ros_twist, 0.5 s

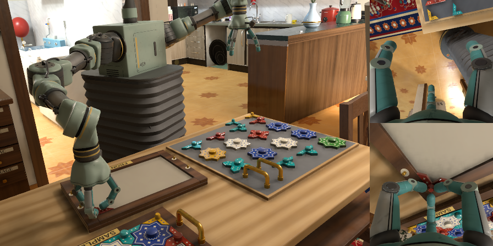R 429 -663 31, 0 0 -100, 100 9 0, 17, tips 0 -19 132, 13 7 132, -15 8 132. L 420 242 299, 0 0 -100, 0 -100 0, 142, tips 0 82 147, 71 -41 147, -71 -41 147. Base. Camera 1006 -1123 507, -51 79 -34, 85 53 -6

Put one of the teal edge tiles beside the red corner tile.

right_twist: {linear: {x: 0.000, y: 0.155, z: 0.047}, angular: {x: 0.00, y: 0.00, z: 1.00}}
right_gripper: {position: 0.030}
right_thumb: {thumb_x: 0.000, thumb_y: -0.011, thumb_z: 0.002}
right_index: {index_x: 0.014, index_y: 0.008, index_z: 0.002}
right_middle: {middle_x: -0.012, middle_y: 0.006, middle_z: 0.002}
left_twist: {linear: {x: 0.000, y: 0.000, z: 0.000}, angular: {x: 0.00, y: 0.00, z: 0.00}}
left_gripper: {position: 0.142}
left_thumb: {thumb_x: 0.000, thumb_y: 0.000, thumb_z: 0.000}
left_index: {index_x: 0.000, index_y: 0.000, index_z: 0.000}
left_middle: {middle_x: 0.000, middle_y: 0.000, middle_z: 0.000}
cmd_vel: {linear: {x: 0.000, y: 0.000}, angular: {z: 0.000}}
